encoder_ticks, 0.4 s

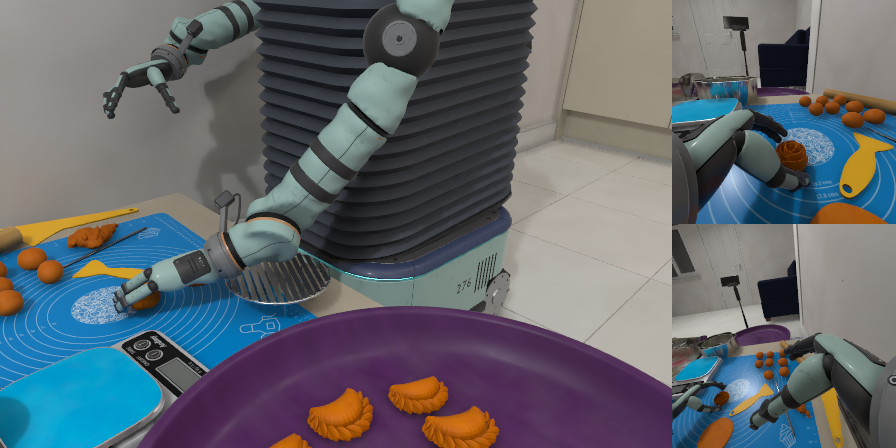R joints -13 18 -2 116 75 -22 8, 386 -211 216, 34 73 -59, 92 -38 5, 81, tips 13 -10 103, 18 89 104, 3 90 105. L joints 44 5 -43 29 30 30 34, 520 13 19, 25 -70 -67, -97 -20 -15, 57, tips 13 -5 104, 18 -75 106, 4 -75 105. Torso joints 23. Camera 778 647 424, -64 -65 -42, -72 69 3
1896,2250,2024,3372,2902,1800,2141,81,13,-10,103,18,89,104,3,90,105,2550,2103,1562,2375,2393,2389,2431,57,13,-5,104,18,-75,106,4,-75,105,23

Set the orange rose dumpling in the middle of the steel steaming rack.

1896,2251,2024,3371,2904,1801,2140,81,13,-10,103,18,89,104,3,90,105,2558,2098,1560,2359,2392,2391,2434,56,13,-5,104,18,-73,106,4,-73,105,23
